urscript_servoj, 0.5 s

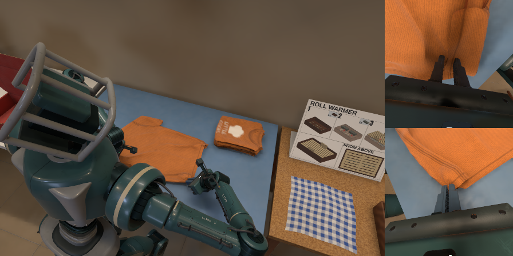R joints 40 77 -71 118 -74 40 -62, 345 -212 831, 10 67 -74, 99 -16 -1, 3. L joints 88 30 -122 132 -109 78 28, 257 143 818, -3 20 -98, -98 -21 -1, 20. Torso joints 389. Base. Camera -180 -492 1808, 60 32 -73, 51 -86 4
servoj([0.6987, 1.3512, -1.2459, 2.0565, -1.2917, 0.6984, -1.0847]) # right
rq_move(247) # right
servoj([1.5377, 0.5241, -2.1242, 2.3024, -1.9097, 1.3605, 0.4901]) # left
rq_move(209) # left
set_torso([0.389])
set_base([0.000, 0.000, 0.0000])

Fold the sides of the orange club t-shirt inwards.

servoj([0.6991, 1.3516, -1.2457, 2.0570, -1.2921, 0.6984, -1.0834]) # right
rq_move(250) # right
servoj([1.5279, 0.5150, -2.1260, 2.3155, -1.9204, 1.3654, 0.5143]) # left
rq_move(237) # left
set_base([0.000, 0.000, 0.0001])
